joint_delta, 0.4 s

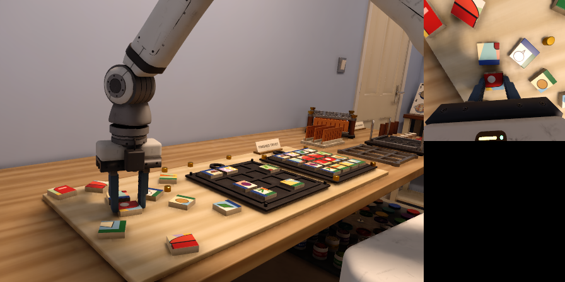R joints -29 45 98 0 37 36, 558 271 29, 1 1 -100, -13 -99 -1, 41. Torso joints 537. Base. Camera -15 506 292, 79 -58 -21, -58 -81 6

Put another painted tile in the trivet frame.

R513468516501517476491
